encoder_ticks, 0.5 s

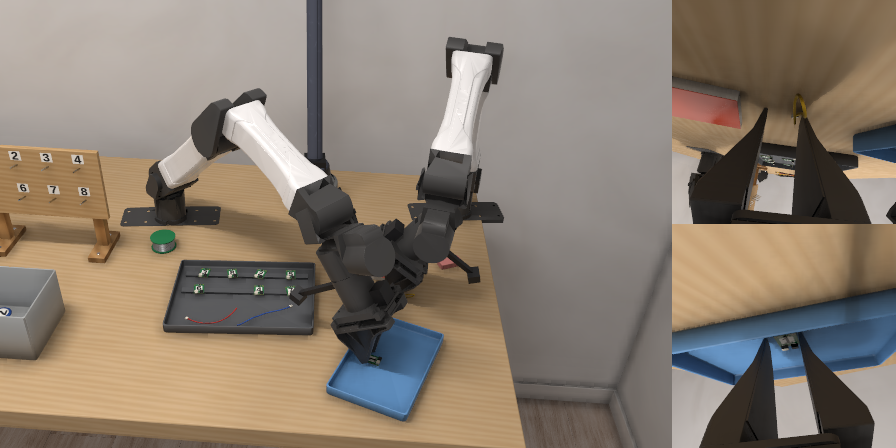R joints 38 48 63 38 80 -18, 488 56 858, 29 45 -85, -86 51 -2, 25. L joints 21 13 117 46 54 -81, 330 125 854, -16 -57 -81, 97 -25 -2, 28. Camera 1278 -79 1646, -82 8 -56, 8 100 3
2481,2598,2761,2483,2955,1838,25,2290,2196,3378,2575,2662,1123,28

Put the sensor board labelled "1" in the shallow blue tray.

2481,2516,2833,2494,2953,1837,25,2288,2149,3336,2647,2665,1122,28
